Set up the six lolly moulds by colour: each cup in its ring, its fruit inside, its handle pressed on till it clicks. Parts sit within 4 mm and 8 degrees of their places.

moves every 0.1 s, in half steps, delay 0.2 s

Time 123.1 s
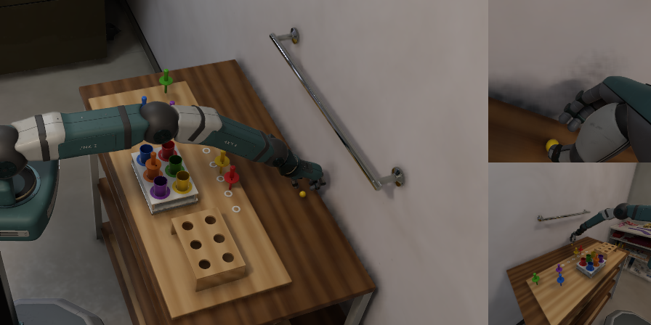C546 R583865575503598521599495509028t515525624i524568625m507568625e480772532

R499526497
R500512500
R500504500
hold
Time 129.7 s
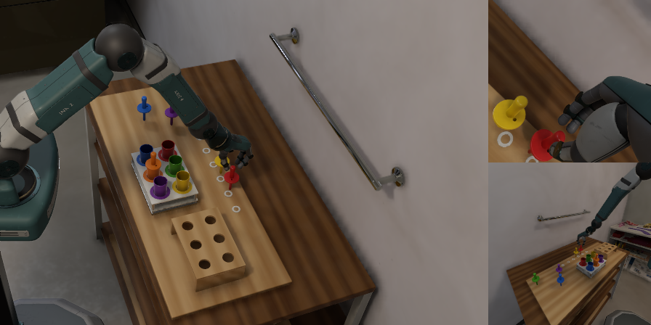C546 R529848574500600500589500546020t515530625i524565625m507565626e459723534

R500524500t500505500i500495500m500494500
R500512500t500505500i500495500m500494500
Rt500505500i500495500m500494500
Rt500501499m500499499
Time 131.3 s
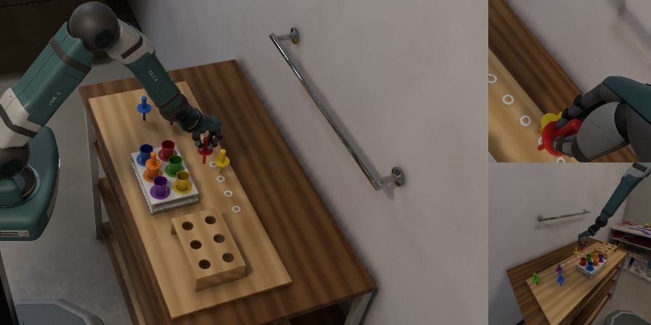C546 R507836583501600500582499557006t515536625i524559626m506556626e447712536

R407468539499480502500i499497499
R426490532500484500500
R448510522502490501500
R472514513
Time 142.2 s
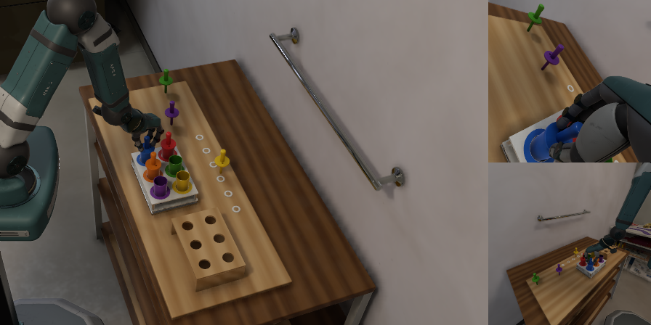C546 R468845587500600500566500575027t515524625i524564625m506567625e435708543

R504436559500490500500t500506500i500496501m500499500
R506460587500488500500
R509484601500488500500
R508500607500488500500
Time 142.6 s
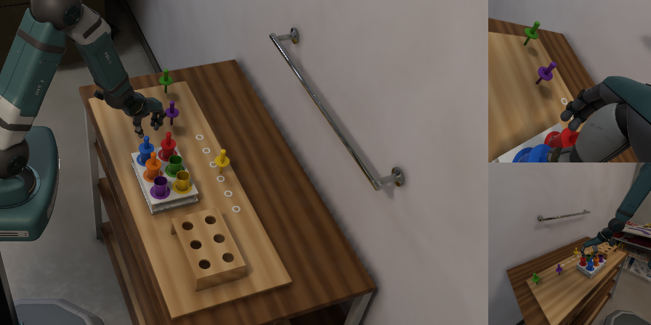C546 R469833594500600500564500577034t515522624i524572625m506570625e428702538

R506504606500488500500
R506506606500488500500
R506506606500490500500
R506506606503490499500
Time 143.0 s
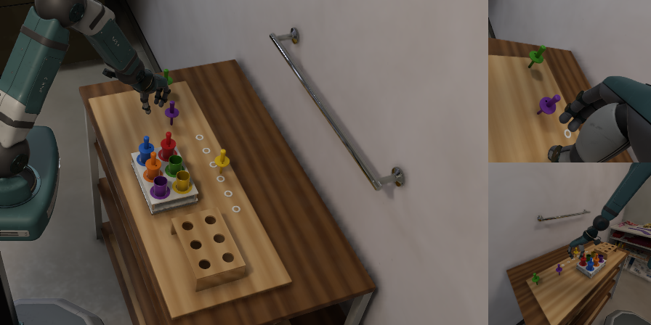C546 R471832615500600500556500583030t515524624i523570626m506569625e429707547

R506506606503490499500
R506506606503492499500
R506506606502492501500
R507506604502492501500
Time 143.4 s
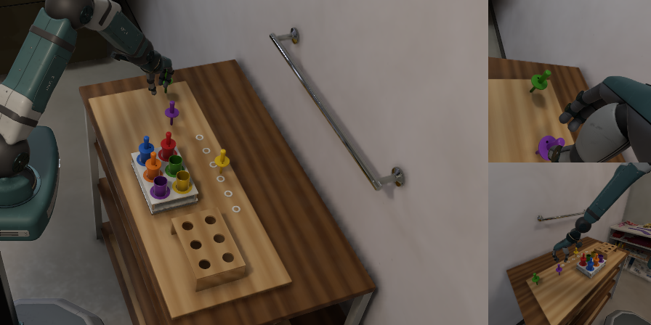C546 R472833638500600499550501587030t515524624i523569626m506569625e431717558

R507506604503494499500
R508514598503494499500
R507526589501494498500
R504538563
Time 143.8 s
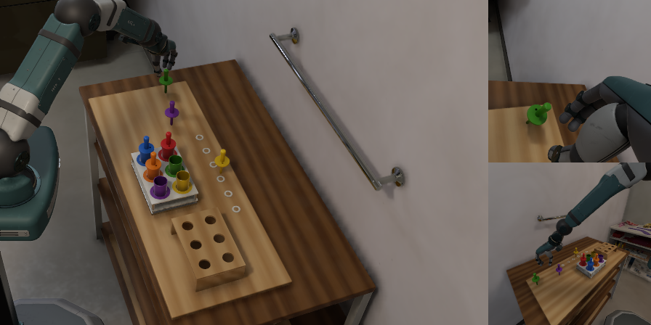C546 R474834660500600500545501589030t515524624i523569626m506569625e432730568

R503542537
R502526514503500499500
hold
hold
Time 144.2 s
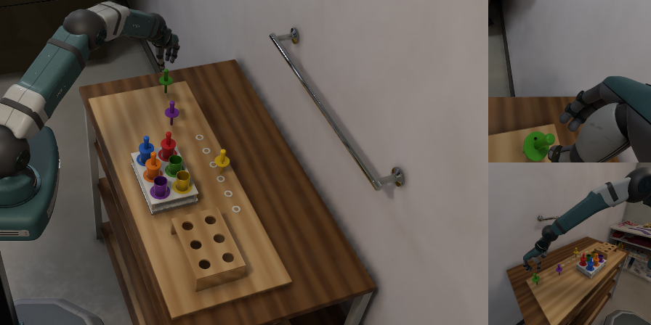C546 R475841674500600499543501591030t515524624i523569626m506569625e433746576

hold
hold
R498522499t500504500i500495500m500495500
R498542499
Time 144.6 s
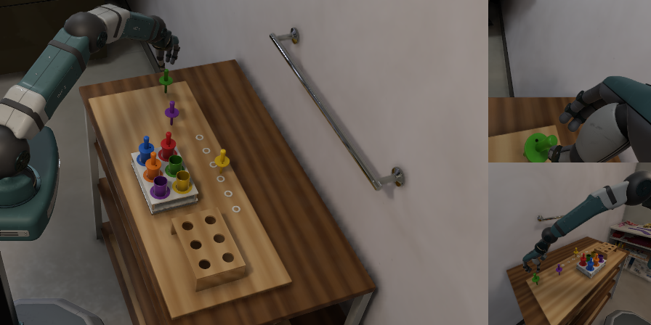C546 R475843675500600500542500591030t515524624i523569626m506569625e433747577

R500552500t500504500i500494500
R501550498t500504500i500494500m500495500
R499540497t500504500i500494500m500495500
R500524500t500504500i500494500
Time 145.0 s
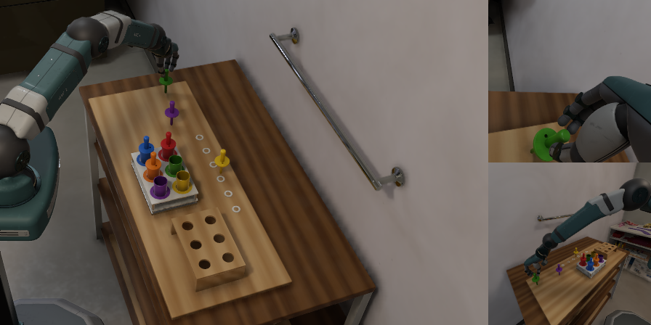C546 R475851675500600500542500591021t515528624i524564626m506564625e434751578

R500512500t500504500i500494500m500495500
Rt500504500i500494500m500495500
Rt500505500i500494500m500495500
Rt500501500i500494499m500495500
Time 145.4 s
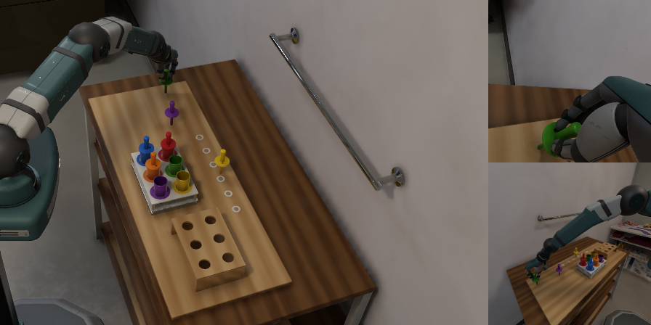C546 R475856674500600500542500591010t515533624i524557626m506559625e434756579

Rt500503499i500498499m500499499
R501496498t501506498i499498499m500499499
R500474496t501508498i499499499
R501448489t501508498i499496499m500497499
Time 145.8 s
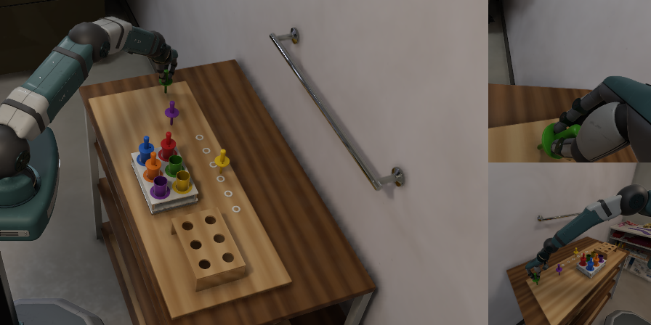C546 R475856674500600500542500591007t515533625i524553626m506556626e434756579

R504426471500502500500
R507418451500506500500
R510424430499508502500
R512436417499508502500
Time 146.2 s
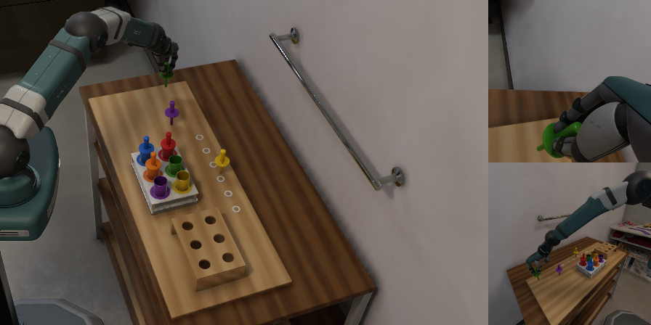C546 R476844670500600500543499590005t515535624i524554626m506556626e434746576

R513450409498508499500
R514460403498510499500
R514466398497510501500
R516470397497512501500
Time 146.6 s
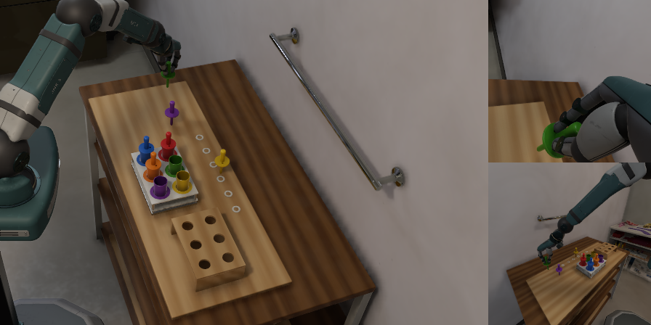C546 R478832653500600501549499587005t515535624i524554626m506556626e433727566

R516472397500512500500
R516472397500512500500
R516470397497514501500
R516470397497514501500
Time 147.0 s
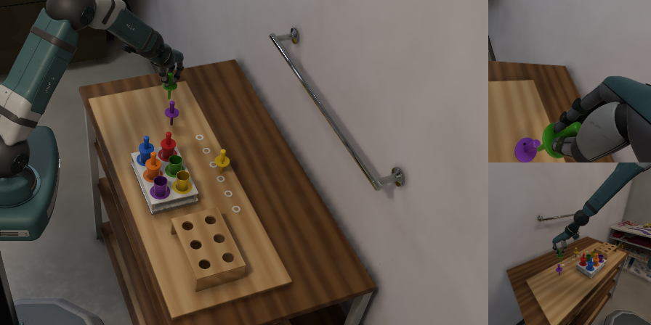C546 R481825632500600501556499583005t515535624i524554626m506556626e432714553

R516472397498514499500
R516472397500516500500
R519474396499518502500
R517480396497518501500
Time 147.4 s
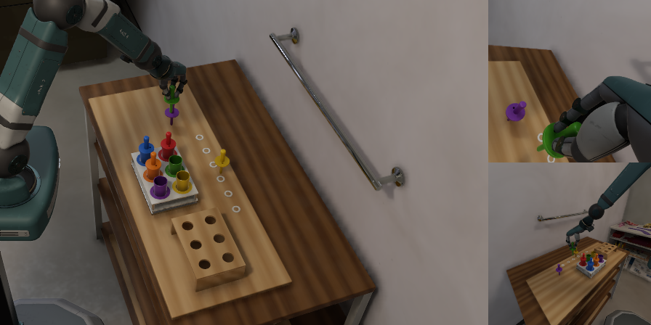C546 R484819611500600501564499577005t515535624i524554626m506556626e429704540

R517494396497518501500
R518512398498518499500
R517540415500516500500
R514562436500514500500
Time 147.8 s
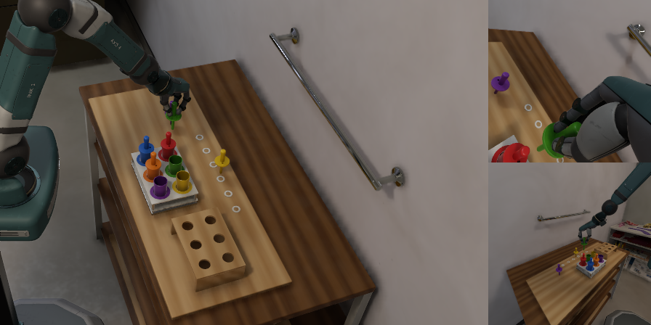C546 R486816589500600501574500567005t515535624i524554626m506556626e425697528

R509568462
R505556480
R502532492
R502510496500500500500
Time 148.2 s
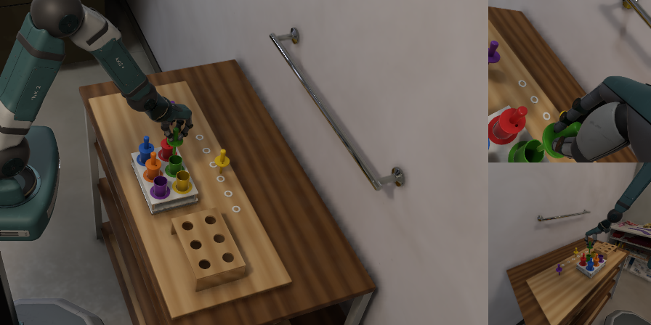C546 R488828578500600500579500561005t515535624i524554626m506556626e431699528

hold
hold
hold
R504522502
R505544504
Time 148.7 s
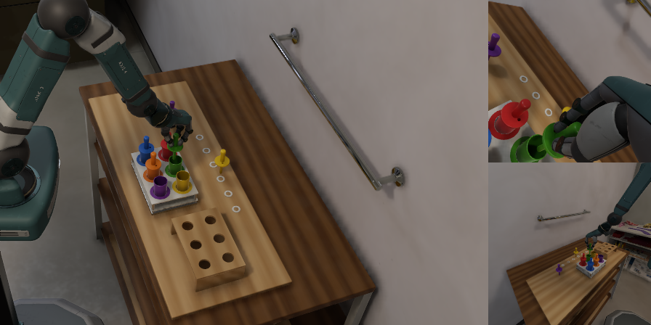C546 R489831577500600500579500561005t515535624i524554626m506556626e433701530

R505556504
R501554503
R498542499500500500500t501506498m500496498
R500530500
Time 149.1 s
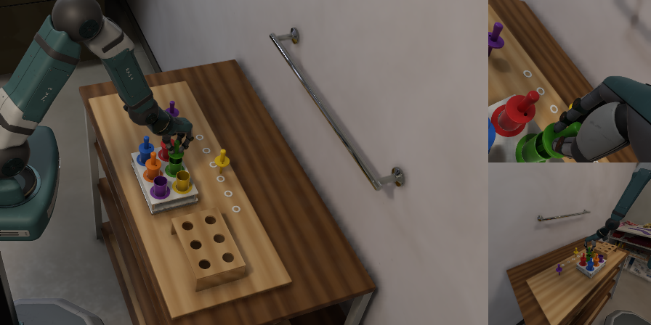C546 R489840578500600500579500561005t515535624i524554626m506556626e439706534

R500524500
R498522499
R497526497
R497532497
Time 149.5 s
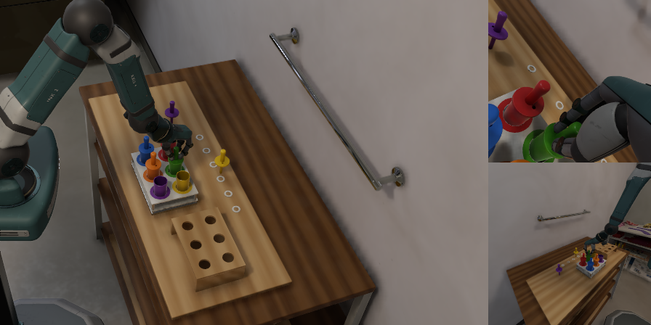C546 R489845578500600501579499561005t515534624i524553626m506555625e443710538

R497534497
R497532497
R499522497
R499512497
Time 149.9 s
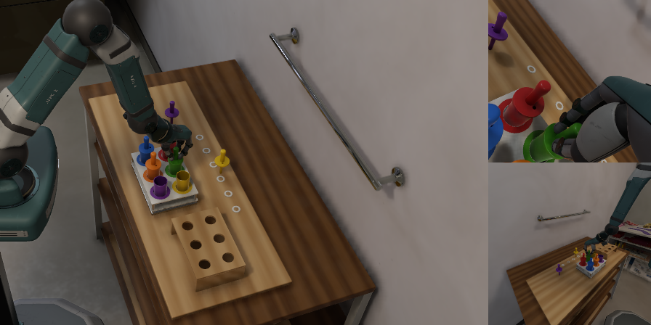C546 R489845579501600501579499561005t515533624i524552626m506555625e444711538

R499508497
hold
hold
R499506497t500505499m500498499
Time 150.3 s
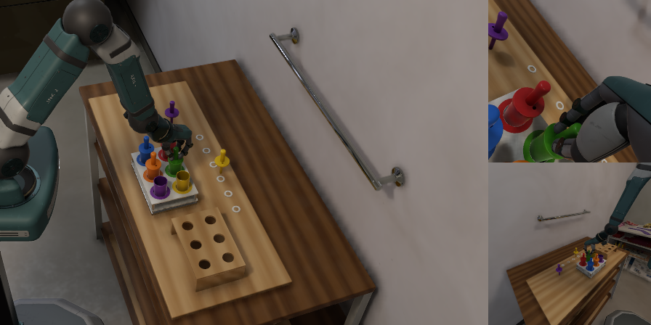C546 R489845579500600501579500561005t515533624i524552626m506555625e443711538

Rt500502500i500499500m500499500
Rt500499500i500501500m500501500
Rt500497500i500504500m500503500
R499504497t500495500i501508501m500505500
R498500499t500487500i501517500m500515500
R498476504t501486500i500517500m500513500
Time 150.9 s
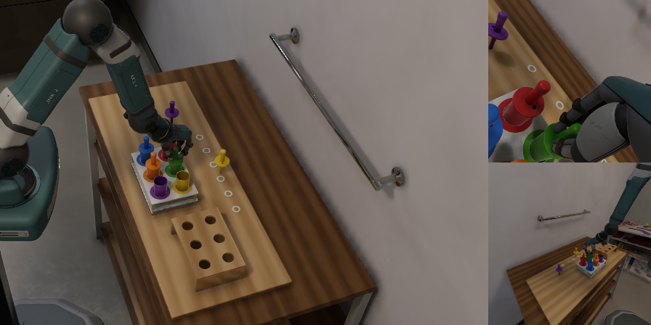C546 R489845578500600500579500561007t515532624i524553625m506556625e443710538

R498450514500496500500i500518498m500508500
R494434541499490502500t500501500i499506499
R492436571499486502500i500499500
R490456594499482502500t500505500
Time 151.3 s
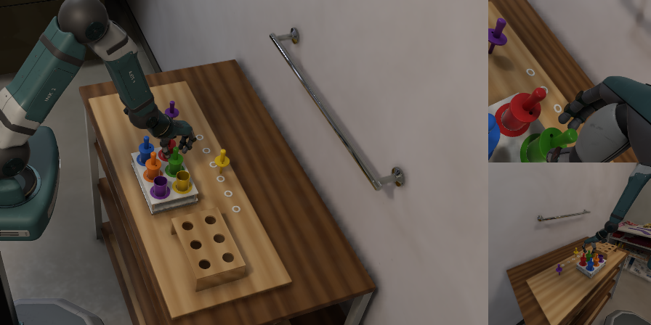C546 R489840580500600500579500562036t515519624i524570625m506570625e440707536

R488480607497480501500t500503500
R488498613498480504500
R485508614498482504500
R485514614499484502500
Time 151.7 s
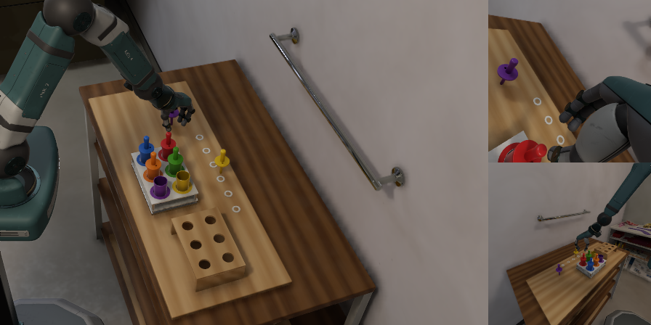C546 R487831597499600499570502571031t515524624i524570625m506569625e434706539

R487520611499484502500
R486528606499486502500
R487534595500488500500
R490538570500492500500
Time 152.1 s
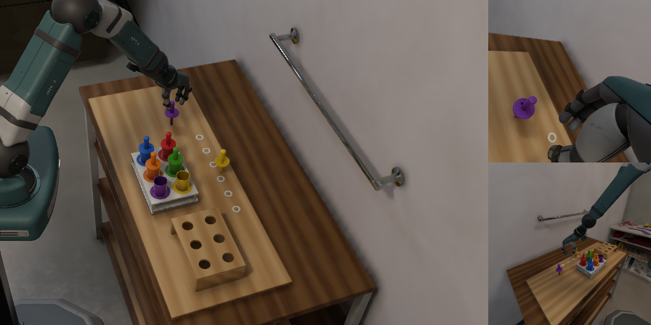C546 R485833621497600496561505579030t515524624i524569625m506569625e436714551

R493540545500494500500
R494526522
R497510507503500499500
hold
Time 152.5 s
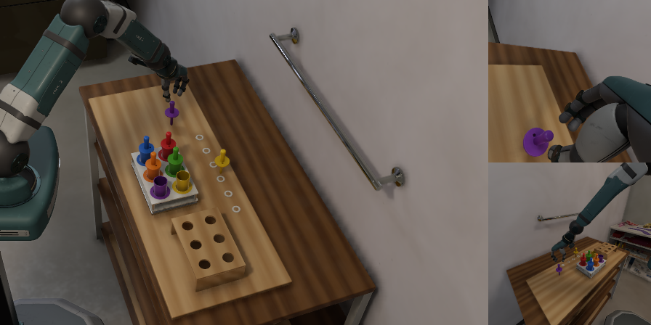C546 R483841636497600495555506583030t515524624i524569625m506569625e437724561

hold
hold
R500520500t500504500i500496500m500496500
R500540500
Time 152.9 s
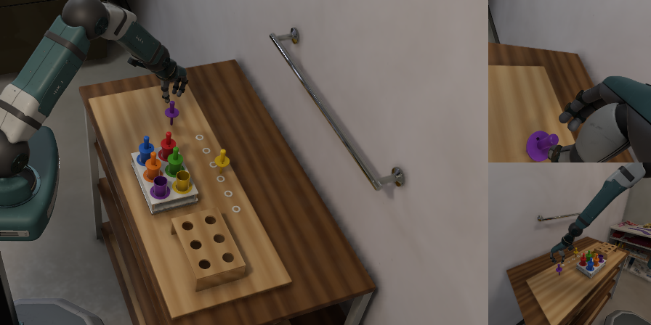C546 R482842637497600496555505583030t515524624i524569625m506569625e437725562

R500552500t500504500i500496500m500496500
R500550500t500504500i500496500m500496500
R501538498t500504500i500496500m500496500
R501524498i500496500m500496500
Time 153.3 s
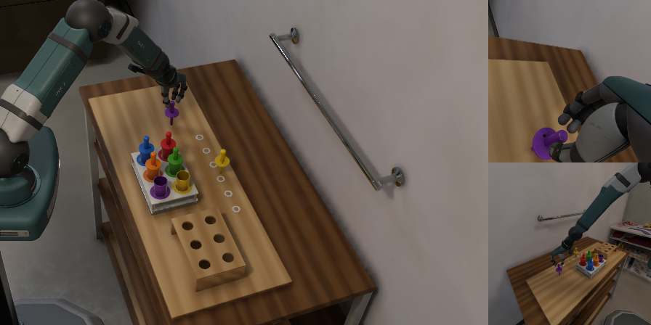C546 R482849637497600496555505583023t515528624i524566625m506566625e439730564

R501512498t500504500i500495500m500496500
R500504500t500504500i500495500m500496500
Ri500495500m500496500
Rt499504500i500495500m500496500
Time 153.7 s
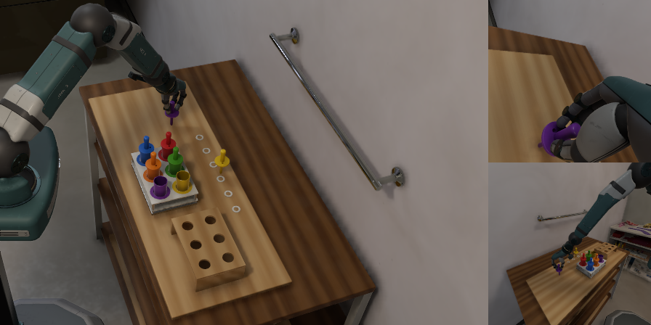C546 R483855637497600496555505583014t516532624i524561625m506561625e440733566

Rt499502500i500495500m500495500
R500496500t500501500i499499500m500499500
R499474497t501505498i499499499m500499499
R500446496t501507498i499499499
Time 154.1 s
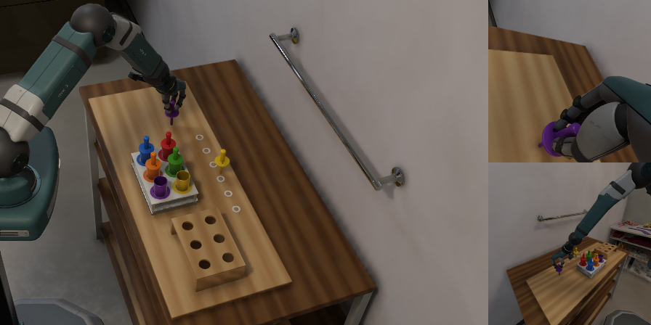C546 R483855637497600496555505583007t515534625i525556626m507557625e440733566

R500418487t501508498i499497499m500497499
R499402478500502500500t500506499i499496499
R499402460499504502500t500505499
R497410444499506502500
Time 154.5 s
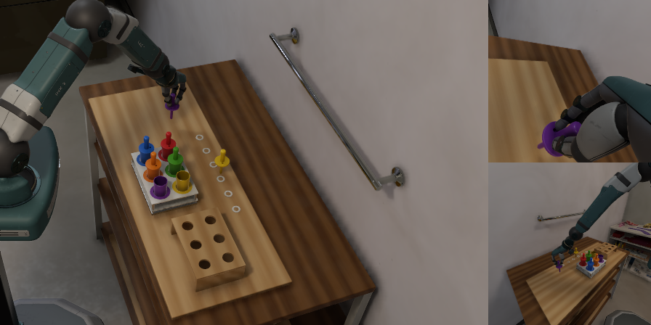C546 R483845636497600496555505583006t516536624i524557626m507558625e438726562

R499424427500508500500
R498440413500510500500
R499456403497510501500
R499468396497512501500
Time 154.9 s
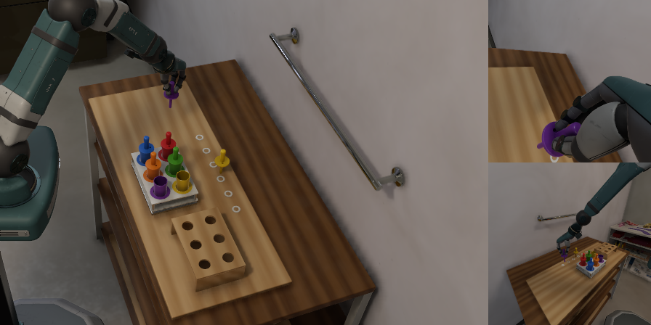C546 R482826625497600496559504581006t516535625i524556626m507557626e432711550

R498474394499514502500
R499478392500516500500
R500480390500516500500
R502482391497518501500
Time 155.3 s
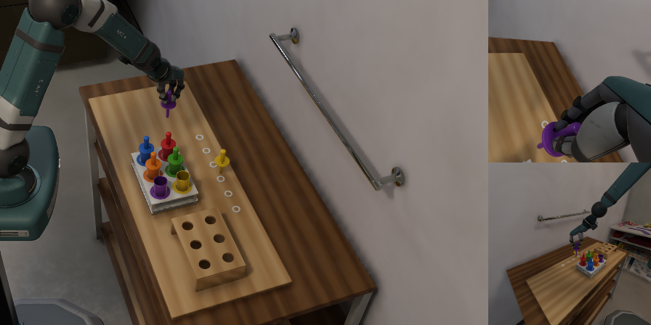C546 R481818604497600497566505575006t516535625i524556626m507557626e427701536

R507484393497520501500
R511490395497520501500
R505504392497522501500
R499522396500522500500
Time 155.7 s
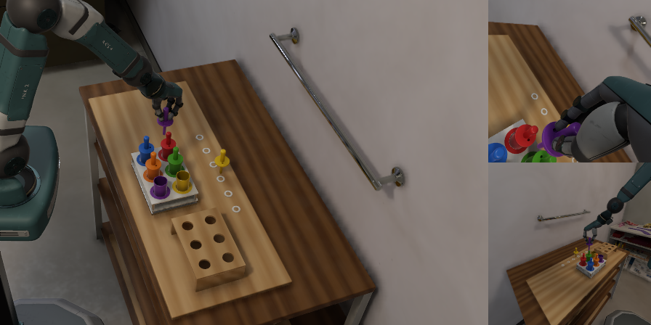C546 R481814582496600497575505566006t516535625i524556626m507557626e420694523

R496548412500518500500
R496568432498514499500
R500570458
R501556478
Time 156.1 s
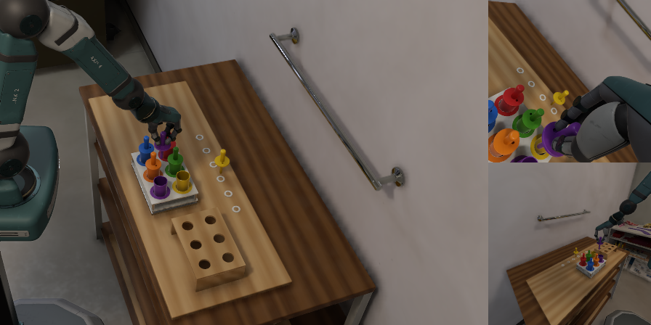C546 R481818562496600498584505554006t516535625i524556626m507557626e418693516

R500532491500502500500
R500512496i500497499m499496498
hold
hold
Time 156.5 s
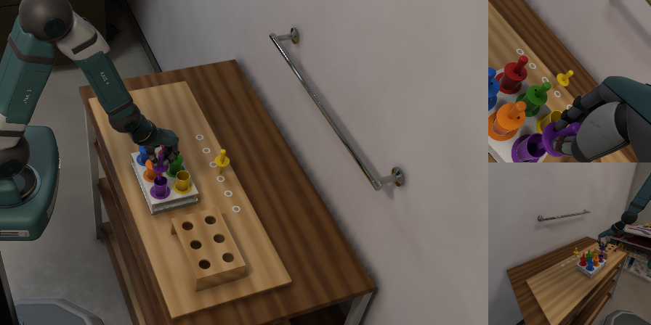C546 R480830557496600498586505551006t516535625i524556626m507557626e428696521

hold
R501522503
R503544503500498500500
R503554503
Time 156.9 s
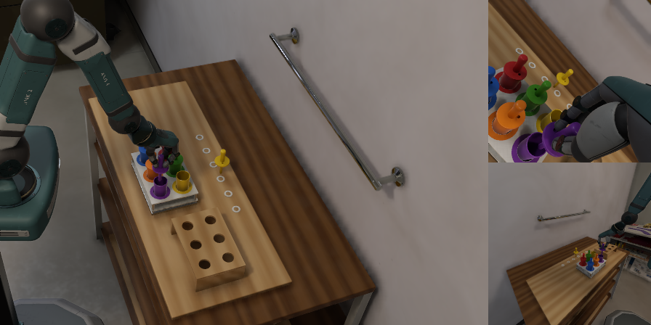C546 R480830557496600498586505551006t516535625i524556626m506557625e428696521

R501552503
R500542500500500500500
R500530500
R500524500
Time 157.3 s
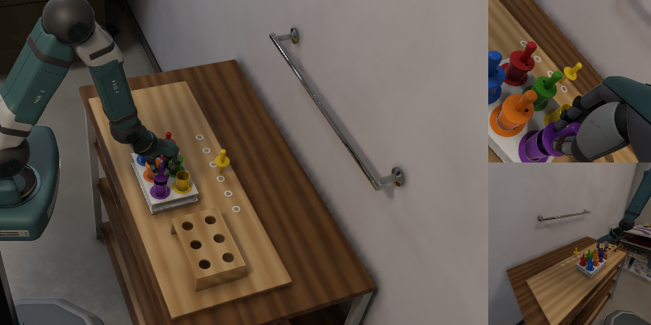C546 R481841557496600497586505552006t516535625i524556626m506557625e438702527

R498522499
R496522498
R497528497
hold
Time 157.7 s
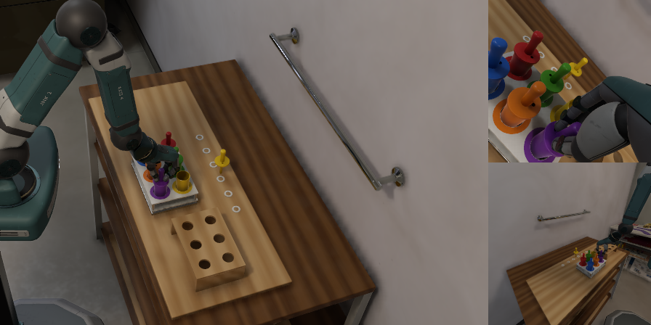C546 R481845557496600498586504552005t515535625i524555625m506555624e442706530

hold
R497518497
R497508497
R500506496
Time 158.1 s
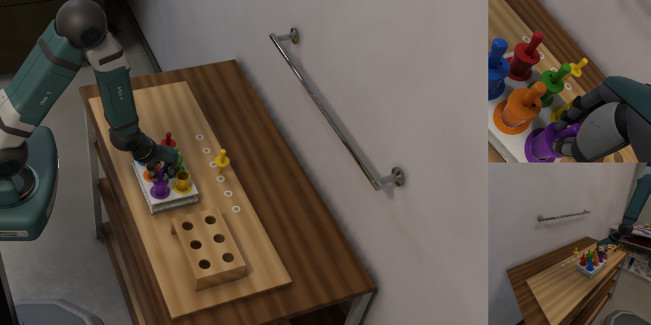C546 R481845558496600498586504551005t515534625i524554625m506555624e442706530

hold
hold
hold
hold
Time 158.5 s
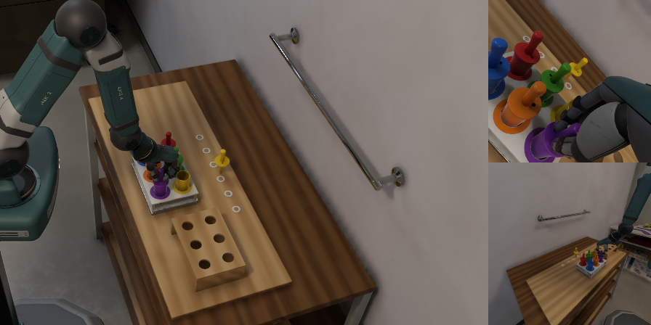C546 R481845557496600498586505551005t515534625i524554625m506555624e442706529

hold
hold
hold
hold
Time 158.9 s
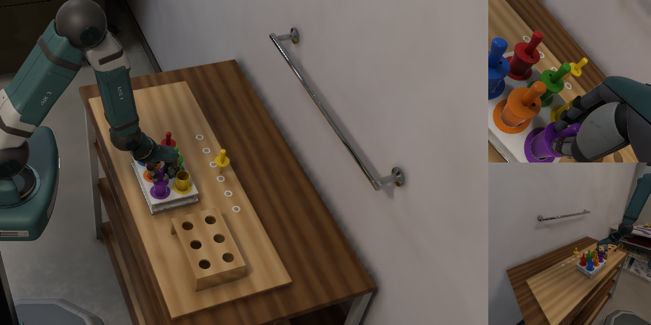C546 R481845557496600498586505552005t515534625i524554625m506555624e442706529

hold
hold
hold
hold
